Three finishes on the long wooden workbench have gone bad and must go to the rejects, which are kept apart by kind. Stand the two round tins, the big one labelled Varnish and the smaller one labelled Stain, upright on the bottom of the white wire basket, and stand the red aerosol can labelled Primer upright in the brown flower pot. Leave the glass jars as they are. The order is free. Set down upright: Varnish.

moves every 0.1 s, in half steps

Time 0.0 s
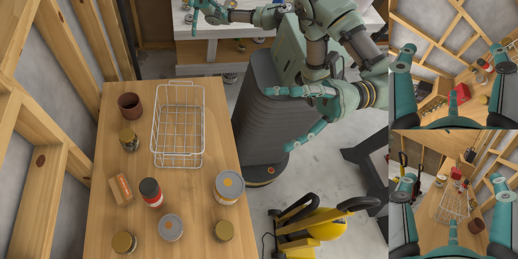C560 R513642457508512401401512493142t500418647i571541647m429541647e535694541 L552602324402513482488537592142t500582647i571459647m429459647e582585398

R503498499 L503498499t500499500i499500500m501500500
L502496497499498494500t500491500i492505500m508505500
L502492494500496486500t500488500i490506500m510506500
L500488493499494473500t500489500i490506500m510506500
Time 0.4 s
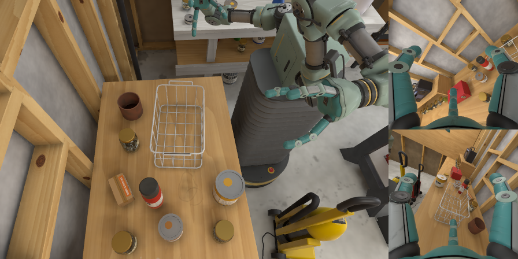C560 R513642457508512401401512493142t500418647i571541647m429541647e535694541 L552601323404519481489537592128t500572647i562464647m438464647e581586398

L500486493499490463500t500492500i491505500m509505500
L498486492497484452500t500494500i492505500m508505500
L498486492495478443500t500495500i496502500m504502500
L497486493493472439500t500495500i497502500m503502500
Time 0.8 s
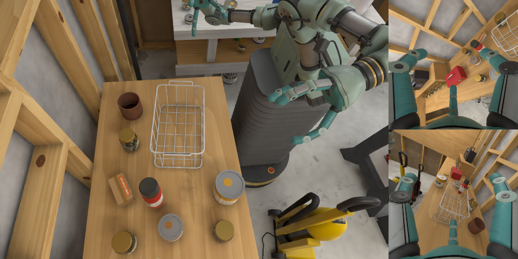C560 R513642457508512401401512493142t500418647i571541647m429541647e535694541 L551600322414543473492541591111t500565647i555469647m445469647e574590399

L498488496491468438500t500500501i493504500m507504500
L497490498490466437500t500488501i477513499m523513499
L496492499487464438500t500499500i499500500m501500500e443548512
L497494501484462438500t500486499i488507499m512507499
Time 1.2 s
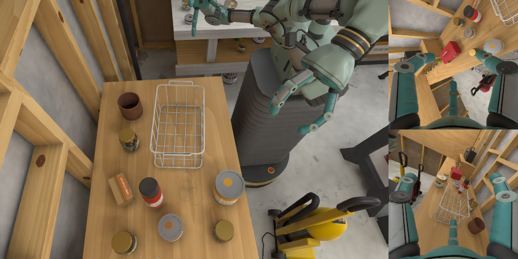C560 R513642457508512401401512493142t500418647i571541647m429541647e535694541 L551599321446570454492550586085t500557648i541476647m459476647e564598401

L496496502482460442500t500504499i512493500m488493500
L496496502482460442500t500504499
L494498501480460440500
L496498502480462440500
